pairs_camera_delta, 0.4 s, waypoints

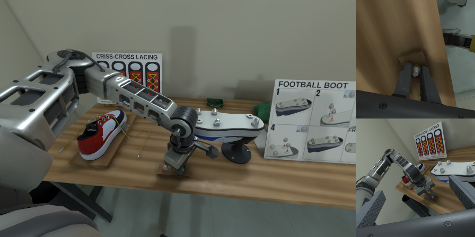R 280 24 112, -75 -27 60, 65 -13 75, 110. L 12 172 425, 0 79 62, -58 50 -64, 16. Base. Camera 428, 0 -78 -62

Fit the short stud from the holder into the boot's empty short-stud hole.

R: position x=+0 y=+0 z=+0 | L: position x=-1 y=-20 z=-34 rotation rx=+0.2 ry=-2.9 rz=-2.3 grip=-16 | base forward=+0 left=+0 turn_left=+0.0
